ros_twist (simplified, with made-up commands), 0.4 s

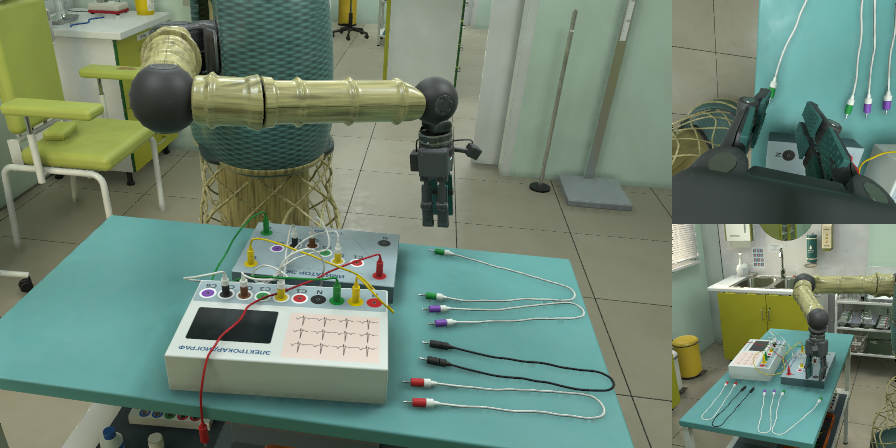R 626 252 113, 7 11 -99, 84 -55 0, 44. Camera 1601 -224 664, -85 23 -48, 25 97 2

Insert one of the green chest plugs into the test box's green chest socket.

twist: {linear: {x: 0.004, y: 0.101, z: -0.085}, angular: {x: -0.22, y: 0.15, z: -0.05}}
gripper: {position: 0.044}
